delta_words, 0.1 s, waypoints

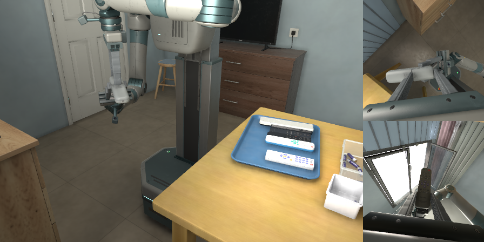R -232 318 937, 27 -61 -75, 94 0 33, 45. L -232 285 934, -3 100 7, -34 -7 94, 69. Camera 526, 0 44 90, 100 0 0

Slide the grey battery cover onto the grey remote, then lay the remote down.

R right 0 tipaway 0 close 10 L right 1 down 1 near 3 tipaway 1 close 3
